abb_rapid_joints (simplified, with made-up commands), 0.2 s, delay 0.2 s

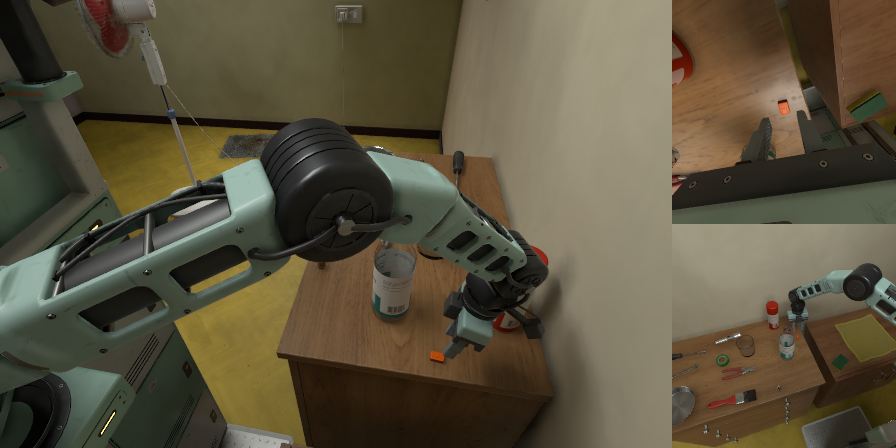R joints -31 68 0 65 8 57 34, 726 216 69, -21 2 -98, -14 -99 1, 36. Torso joints 884. Camera 607 -199 679, -16 75 -64, 98 19 -3
MoveAbsJ [-30.9,68.0,0.1,64.9,8.5,56.9,33.8], v10, fine, tool0;
g_MoveTo 36.1;
Set_torso [884.1];

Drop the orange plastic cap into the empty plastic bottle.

MoveAbsJ [-31.2,72.5,0.5,63.5,8.3,53.8,33.0], v100, fine, tool0;
